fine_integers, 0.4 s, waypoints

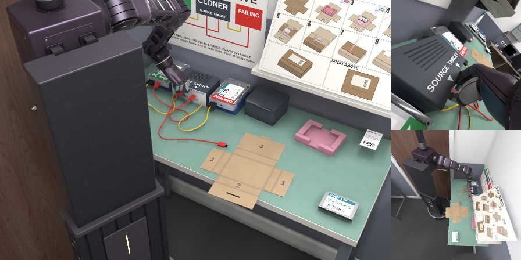R 278 -474 44, 0 -1 -100, -91 -41 0, 11, tips 13 28 104, 20 52 105, 4 51 105, -9 36 47, -18 35 43. Base. Camera -960 296 1138, 62 -42 -66, -57 -82 -1
27841,-47410,4433,26272,-17035,172,1074,1256,2771,10411,2007,5159,10540,432,5051,10483,-856,3626,4700,-1816,3530,4279,0,0,0

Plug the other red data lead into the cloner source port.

27747,-47209,4409,26379,-16915,131,0,1650,4361,9818,1909,4308,10256,445,4130,10080,-867,3650,4688,-1781,3528,4278,15,-25,0
